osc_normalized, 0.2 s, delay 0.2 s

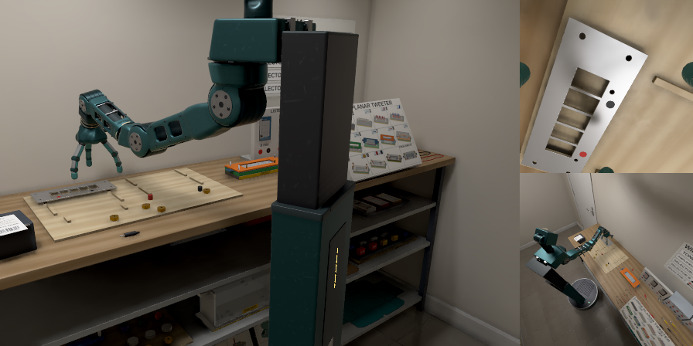R 705 -124 89, 0 0 -100, -87 49 0, 146, tips 0 -81 152, 70 40 153, -70 41 152. Base. Camera -411 837 503, 44 -85 -29, -89 -46 2

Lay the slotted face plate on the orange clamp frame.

[0.001, -0.008, 0.001, 0.000, 0.000, 0.000, -0.97, 0.000, 0.000, 0.000, 0.000, 0.000, 0.000, 0.000, 0.000, 0.000, 0.045, 0.001, 0.055]
